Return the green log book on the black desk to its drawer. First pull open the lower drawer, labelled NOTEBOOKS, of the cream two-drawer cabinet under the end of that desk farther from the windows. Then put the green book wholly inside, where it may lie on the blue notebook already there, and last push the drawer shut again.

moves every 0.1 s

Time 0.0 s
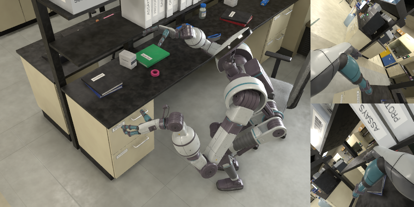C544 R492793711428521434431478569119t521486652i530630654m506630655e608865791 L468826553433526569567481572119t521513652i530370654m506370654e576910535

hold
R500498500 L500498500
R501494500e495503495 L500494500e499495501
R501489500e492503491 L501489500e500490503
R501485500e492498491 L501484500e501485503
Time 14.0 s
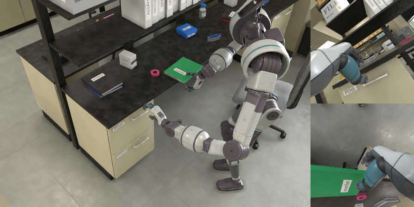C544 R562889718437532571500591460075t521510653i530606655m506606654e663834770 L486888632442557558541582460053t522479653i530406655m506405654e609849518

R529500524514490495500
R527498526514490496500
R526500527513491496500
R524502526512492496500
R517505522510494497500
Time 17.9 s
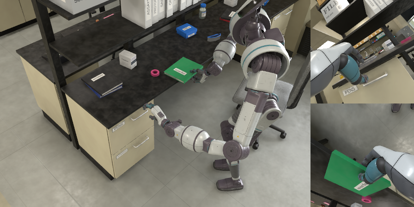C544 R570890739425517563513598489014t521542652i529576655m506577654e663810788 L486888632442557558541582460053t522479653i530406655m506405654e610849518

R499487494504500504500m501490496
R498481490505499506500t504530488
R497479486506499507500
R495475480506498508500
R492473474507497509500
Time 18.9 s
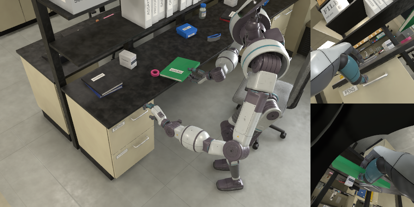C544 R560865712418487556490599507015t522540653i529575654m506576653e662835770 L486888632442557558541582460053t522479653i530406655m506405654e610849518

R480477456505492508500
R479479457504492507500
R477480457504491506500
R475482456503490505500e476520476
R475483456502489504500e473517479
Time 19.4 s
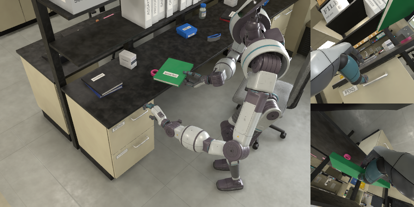C544 R548854687412477542480597510015t521540653i529575654m506576653e652850754 L486888632442557558541582460053t522479653i530406655m506405654e610849518

R473485457501488502500
R472487458500487501500
R470488458500486500500
R469490458500485498500
R469492459500484496500
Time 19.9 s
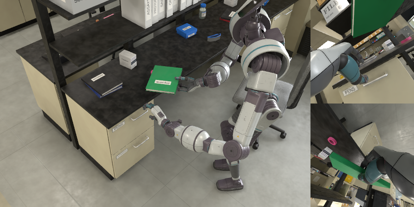C544 R533847663404480521480598504015t521540653i529575654m506576653e636857742 L486888632442557558541582460053t522479653i530406655m506405654e610849518

R470493458499484495500
R470494458499484494500
R471494456500483493500
R474495455501484492500
R477496453501485492500
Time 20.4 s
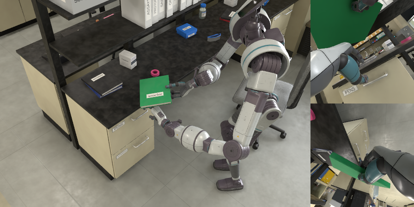C544 R517845638400495493495600500015t521540653i529575654m506576653e615859732 L486888632442557558541582460053t522479653i530406655m506405654e610849518

R481496451501486491500
R485495451501488491500
R491495455501490493500
R496496462501493495500
R499496474500496497500
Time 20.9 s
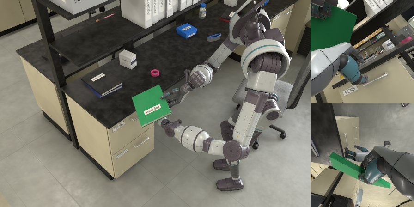C544 R510845613404511474511599504015t521540653i529575654m506576653e596858714 L486888632442557558541582460053t522479653i530406655m506405654e610849518

R500497485500497499500
R500498494
hold
R501498500
R501498500499500502500
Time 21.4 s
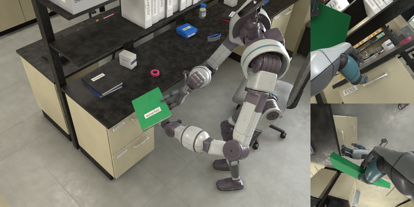C544 R510844608405514471513599504015t521540653i529575654m506576653e594858711 L486888632442557558541582460053t522479653i530406655m506405654e610849518

hold
R501499500499500503500
R501500500 L501501500
R501504501e498503502 L502505500e502506501
R501508501499500501500i500480492m500494498e493506504 L502510500500500499500e502511500
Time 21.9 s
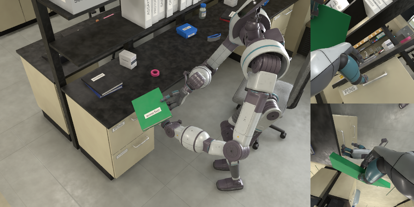C544 R511846608405513471513599504015t521540653i529575654m506576653e594859711 L486890632442558558541582459053t522479653i530406655m506405654e610850518

R501513500e491510504 L502515501e502515500
R500513500e490513503 L500514500500500500500e501518499
R501517500e491518503 L501518500e501521498
R501520501e491522502 L501520500e501525498
R500521501499500502500e491524502 L501522500500500500500e501526499
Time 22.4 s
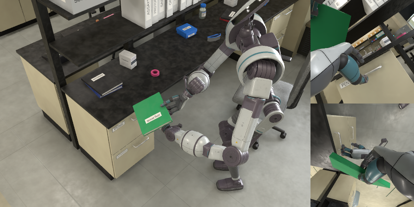C544 R511856608405514471514599504015t521540653i529575654m506576653e589868714 L487901632443558558542581459053t522479653i530406655m506405654e611861518

R500524501e492524502 L501526500e501527500
R500525500e493523503 L499525500e500526501
R500522500e494523502 L499523501e500525501
R500519500e495523500 L500520500e500524499
R501519500e495523500 L500520500e500523499
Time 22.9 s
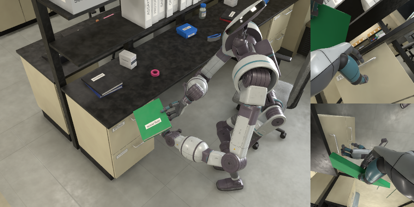C544 R511870608405514472514599504015t521540653i529575654m506576653e586881715 L487914632443559558542581459053t522479653i530406655m506405654e611875517

R501519500e496522500 L500521500e500523500
R500519500t503535485i500480493e496521501 L500520500e500523500
R500520500e496521501 L500520500e500522500
R500521500e497521501 L499521500e499522500
R500521500e497521501 L500521500e500522501
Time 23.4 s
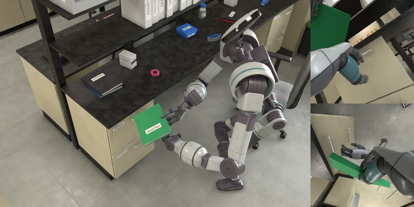C544 R511882608405514471514599503015t521540653i529575654m506577653e583893715 L487926632443559558542581459053t522479653i530406655m506405654e610887517

R500520501e497520501 L500522500e500522501
R501519501e497520501 L500521500e500521501
R500520501e497520501 L499521500500500501500e500521501
R500521500e498520501 L500521500e500521501
R500521500e498520501 L500521500e500521500
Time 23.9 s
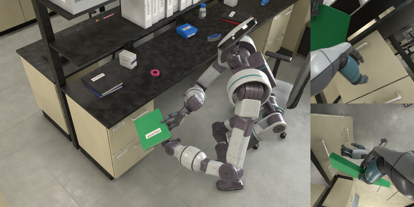C544 R511893608405514471514599503015t521540653i529575654m506577653e582904716 L487938632443558558541581459053t522479653i530406655m506405654e610899517

R500520500e497520501 L500521500e500521500
R500521501e497521502 L500523500e500522501
R500521501e498521502 L500523500e500522501
R500520500e497521501 L500521500e500521500
R500519500e497521500 L500520500e500521500
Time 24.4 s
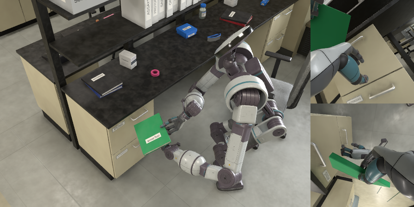C544 R511905608405514471514599503015t521540653i529575654m506577653e580915716 L486950632443558558541581459053t522479653i530406655m506405654e610911517

R500519500e497521501 L500521500e500522500
R500520500e496521501 L500521501e500522500
R500521501e496522501 L500522501e500522500
R501522501500500502500e497523501 L500522500e500523500
R501521500e496523500 L500522500e500523499
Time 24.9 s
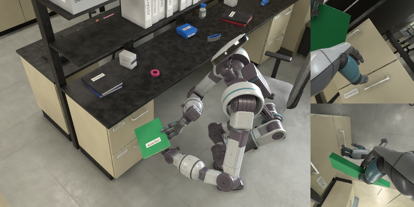C544 R511917609405514472513599504015t521540653i529575654m506577653e578927717 L486962632443558558541581459053t522479653i530406655m506405654e610923517

R500521499e495523500 L500522500e500523499
R499521500e495523501 L500522500e500523499
R500519501e495523501 L500520500e500523499
R500518501e494523500 L500519500e500523499
R500518500499500503500e493523499 L500519500e500523499
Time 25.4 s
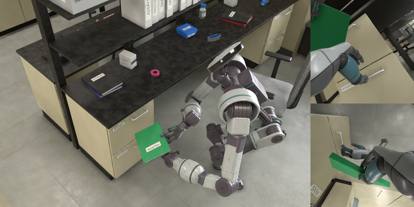C544 R511929608405514472513599504015t521540653i529575654m506577653e575940716 L486973632443558558541581459053t522479653i530406655m506405654e610936517

R500516500e492524498 L500517500e500523498
R500512500e491521497 L499513500e500521498
R500508500e492514498 L499508500e500514499
R501504500e495506501 L500505500500500501500e500507499
Re497500502 L500502500
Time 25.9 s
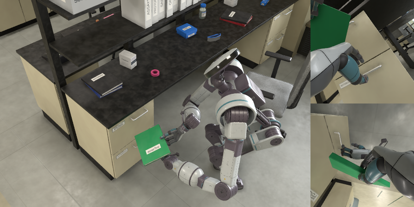C544 R511934608405513471512599504015t521540653i529575654m506577653e571949716 L486978632442558558541582459053t522479653i530406655m506405654e610945516

hold
hold
L501501500
hold
R500499500 Li500502500m500501500
Rt505535485m501494499 L497502503t500496500i500506500m500505500
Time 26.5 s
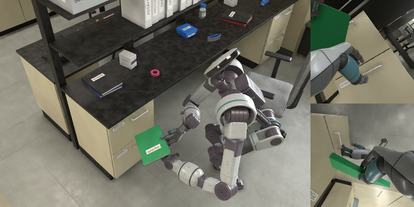C544 R511934608405513471513599504015t521540653i529575654m506577653e571949716 L486978632442558558541582459052t522479653i530406655m506405654e610945516

L493506507
L487510512t500496500i500506500m500505500
L483512516t500496500i500506500m500505500
L481513518t500496500i500506500m500505500
L482514518500500500500t500496500i500506500m500505500
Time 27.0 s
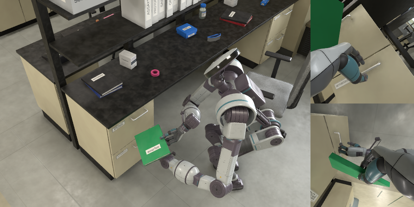C544 R511934608405513472513599504015t521541653i530575654m506577654e571949716 L478983639442558558541582459037t522473653i530416655m506414654e602948523

L482513517t500496500i500506500m500505500
L484512516t499496500i500507500m500505500
L488510511500500500500t499495500i500507500m500505500
L492506507t500495500i500507500m500505500
L496502504t500495500i500507499m500505500
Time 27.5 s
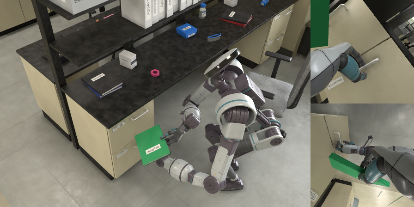C544 R510934608405513472513599504015t521541653i530575654m506577654e571949716 L471989646442557558540582460022t521466653i530426655m506422655e594951531

Lt500495500i500501499m500505500
L500500500t500495500m500505500
Lt500495500m500505500
Lt500495500m500505500
Lt500495500m500505500
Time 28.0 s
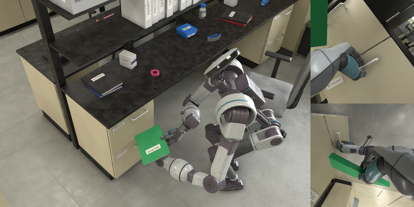C544 R510934608405513471513599504015t521541653i530575654m506577654e571949716 L470989646442557558541582460010t522459653i530427654m506429655e594951532

Lt500495500m500500499
Lt500495500i500499500m500499499
Lt500497499i500501500m500503499
Lt501486495i500509497m500509497
Lt503475489i499517493m501513495
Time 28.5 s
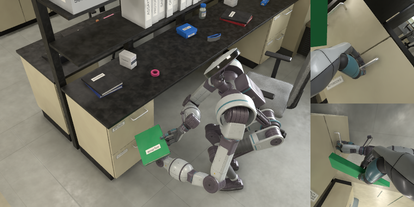C544 R510934608405513471513599504015t521541653i530575654m506577654e571949716 L470990646442557558541582460003t522453653i530429654m506430655e594951532

Lt504469486i499519492m501514494
L503498497m501513494
L509497492i500518493
L516496484t503473488
L525496474i500519492
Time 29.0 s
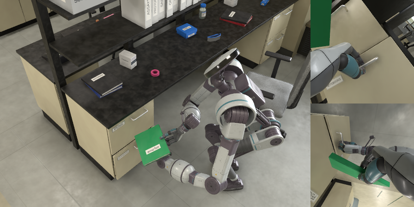C544 R510934608405513471513599504015t521541653i530575654m506577654e571949716 L474990642442558558541582459000t522450652i529430654m506432655e596950529

L532497468
Rt506535484i500480493m500493498 L535497465
L535497464
L535497464
L536496464
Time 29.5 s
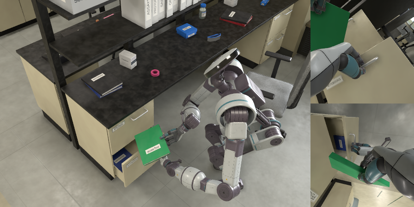C544 R510934608405513471513599504015t522541653i531576655m506577654e571949716 L492990624442558558541582459000t522450652i529430653m506432655e613945514

L536496463
L536496463
L535496464
L535496464
L535496464
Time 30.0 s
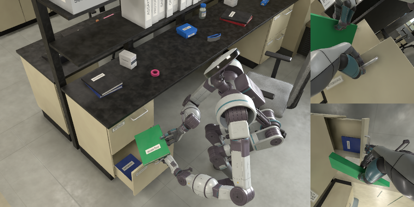C544 R510934608405513471513599504015t522541653i531576655m506577654e571949716 L511990606442558558541582459000t522451652i529431653m506433655e630934501

L535496464
L535496464
L534496465
L531496468
L525496474
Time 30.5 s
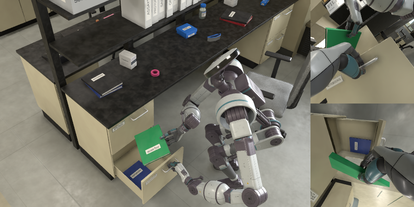C544 R510934608405513471513599504015t522541653i531576655m506577654e571949716 L528990589442558558541582459000t522451652i529431653m506433655e643921490

L517496482
L509496490
L504496495
hold
hold
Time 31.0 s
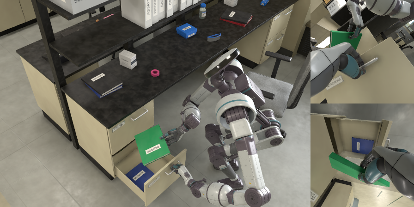C544 R510934608405513471513599504015t522541653i531576655m506577654e571949716 L532990585442557558540582459000t522451652i529432653m506433654e646917488

R501506504
R502515508
R503526514500499502500
R503535519500498502500
R502542522500498501500
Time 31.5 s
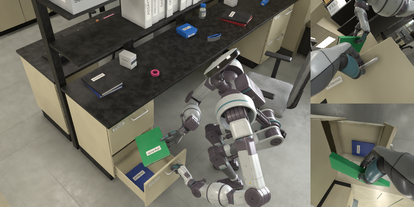C544 R511948615405513470512599504015t522542653i531576655m506578654e577948726 L532990585442557558540582459000t522451652i529432653m506434654e646917488

R499545524500499499500
R494546524501500496500
R487545524502501493500
R480542522503502490500
R475538520504504487500
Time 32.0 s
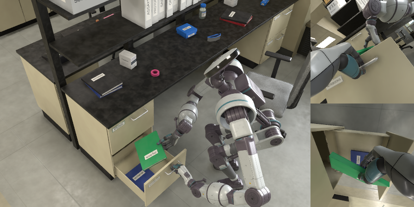C544 R504973627408528473527596508015t522542653i531576655m506578654e581944740 L532990585442557558540582459000t522451652i529432653m506434654e646917488

R471532517504506485500
R470527513503508485500
R469522509502509485500
R469519507502510486500
R470516503501512488500
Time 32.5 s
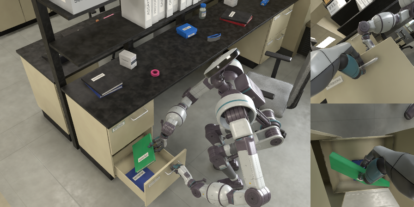C544 R488989634417555490555583506015t522542653i531576655m506578654e571943732 L532990585442557558540582459000t522451652i529432653m506434654e647917488

R471514501501514490500
R474512498500516493500
R477511496500518496500
R483510494500518498500
R487508492500518501500e496507466
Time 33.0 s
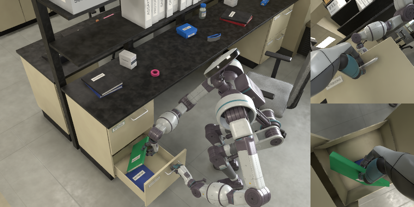C544 R475997633426565515564576487015t522542653i531576655m506578654e562945714 L532990585442557558540582459000t522451652i529432653m506434654e647917488

R489507490501519504500
R492507489501518506500 Lt502472488i501516493m500511494
R495507489502518507500
R497507488503517508500t505533485m500491497
R498509487504517509500 Li498515494m501510494
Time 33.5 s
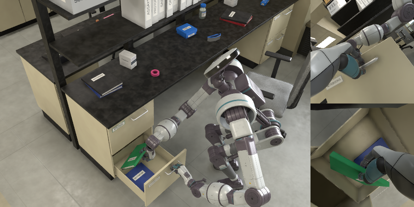C544 R471999628430558541550581470015t522542653i531576655m506578654e562949698 L532990585442557558540582459000t522451652i531432653m505434654e646917488

R499511487505516509500
R500517487505514508500
R502522487504512507500
R507523486501507502500
R511522486497502497500
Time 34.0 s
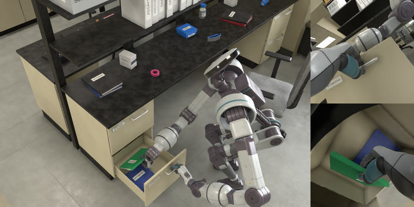C544 R473999622437552558537586464015t522542653i531576655m506578654e563950682 L532990585442557558540582459000t522451652i529432653m505434654e646917488

R513522488494500495500
R512522488494500495500
R511523490495499495500
R510525491495499495500t504531486i498476491m500490496
R509525494495500495500
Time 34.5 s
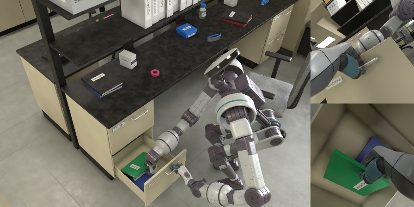C544 R479999616443563552546577456013t523548650i531580656m506581656e566951678 L532990585442557558540582459000t521451652i529432653m505434654e646917488

R507522495495500495500t504527489i498472489m500486494
R505517496495499495500
R503512498494499495500t504524490i499472490m501484493
R502507499495500495500
hold
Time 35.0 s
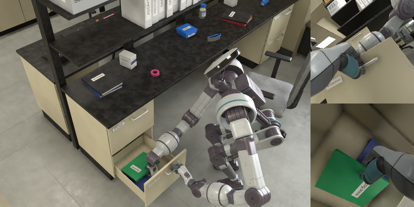C544 R481999614446569549549573452014t522547650i530582656m506582657e567951676 L532990585442557558540582459000t521452652i529432653m505434654e646917488

R501503501
hold
R501505502498500495500t503519494i499478493m500487495
R502506501497500494500t501506498i500492498m500496498
R503505499496499494500t500499500i500499500m500501500
R506504496496499495500i500499500
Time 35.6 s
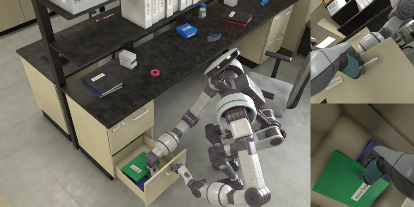C544 R482999613449572547552570451019t522544650i530585657m506584657e567951675 L532990585442557558540582459000t521451652i529432653m505434654e646917488

R507500494497500496500i500499500m500501500
R508492492t501501499i500499499
R507483491499498499500t501500499i500501499m500502499
R503472494500495501500t500493501i500504498m500504498
R497463498502492503500t499485503i499507498m500507498
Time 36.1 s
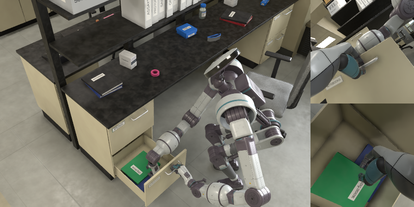C544 R484999610447573544555569453027t522540651i530587655m506588656e568952676 L532990585442557558540582459000t521452652i529433653m505435654e646916488

R494456499504487504500t499484503
R493453498505484506500i500503500m500502499
R493453498505484507500
R494456499504484507500i500499500
R495457499504483508500t500499500
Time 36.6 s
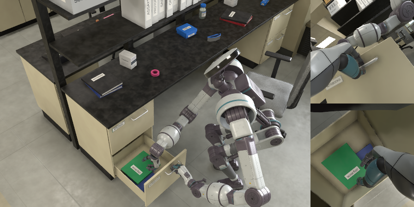C544 R480999608428563530558578475045t521526653i530591655m506591654e563950685 L532990585442557558540582459000t521452652i529433653m505435654e646917488

R497458500504483508500
R498457500503483509500
R499456500503483509500
R501455501502484509500
R502453501502484509500e491492524 Lt501472487i500515493
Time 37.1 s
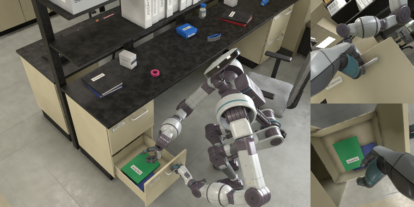C544 R479978607413549507549587495045t521526653i530591655m506591654e557945698 L532990585442557558540582459000t521452652i529433653m505435654e646917488

R506451501501484510500
R508449502500484510500
R511448503500486510500
R514449503499488509500
R515455503499490508500
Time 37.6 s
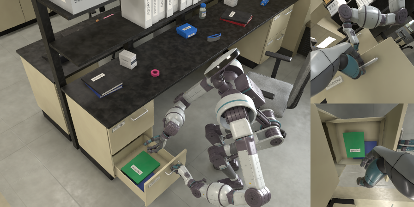C544 R485950607407533482533594506045t521526653i530591655m506591654e552940711 L532990585442557558540582459000t521452652i530433653m505435653e646917488

R514463503499492507500
R509475502499495505500
R505485501
R503493501500499501500
hold
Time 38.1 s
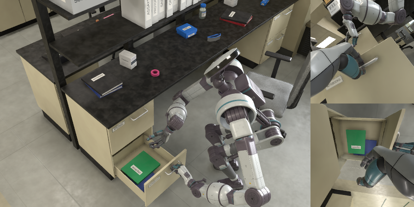C544 R488940608407528475527596507045t521526653i530591655m506591654e550937716 L532990585442557558540582459000t521452652i530433653m505435653e647917488

hold
hold
L494496505
L487497512
R500500500 L478496522t505471488m501505498
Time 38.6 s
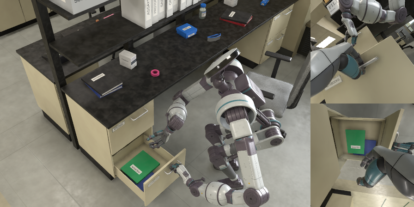C544 R488940607407528476527596507045t521526653i530591655m506591654e550937716 L529991588442557558541582460000t520451651i529438651m506440650e645919489

L470495530t505471488
L465494535500500500500m501503499
L464494537t505471487i500511495m500504498
L464494537
L464495537i499511495
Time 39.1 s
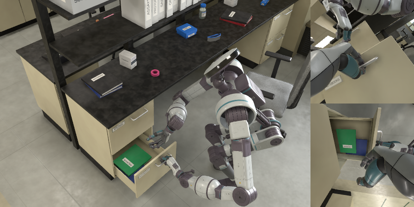C544 R488940608407528476527596507045t521526653i530591655m506591654e550937716 L511991606442557558540582460000t521451652i531438651m506441651e633932499

L464495537t504470487
L464494538
L464494537
L464494537
L464495537
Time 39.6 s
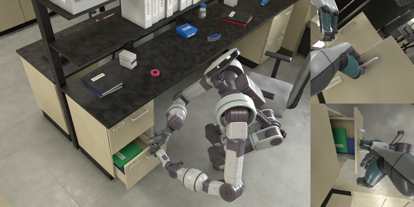C544 R488940608407528476527596507045t521526653i530591655m506591654e550937716 L492991625442557558540582460000t520450652i529438651m506441651e617944513

L464495537
L466494535
L468494533t505471487i500512495
L473494528
L477494524m501504498
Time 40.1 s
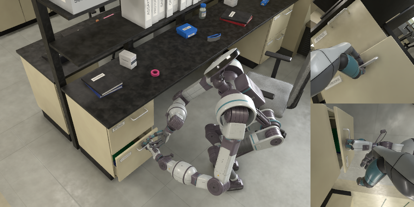C544 R488940608407528476527596507045t521526653i530591655m506591654e550937716 L475991641442557558541582460000t520450652i529438651m506441651e600950527

L482495519
L485495516t505470487
L489495512
L492495509
L496495505
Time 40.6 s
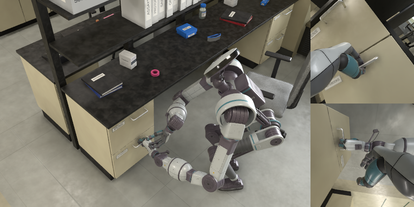C544 R488940608407528476527596507045t521526653i530591655m506591654e550937716 L468991648442557558541582460000t520450652i529438651m506441651e592952534

Li500512494
Lm500504498
hold
Lt504477491i500509496m500503499
Lt501492498i500503499m500501500
Lt500500499i500499500m500499500
Lt500500499
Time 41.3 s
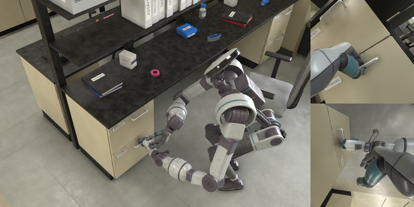C544 R488940608407528476527596507045t521526653i530591655m506591654e550937716 L468990648442557558540582460000t520454653i530438651m506441651e592952534

L500498501t500498499i500498500m500498500
Lt500496499m500498500
Lt500497499i500496500m500496500
Lt501501499i500491501m500489501
Lt501507499i500485502m500484502
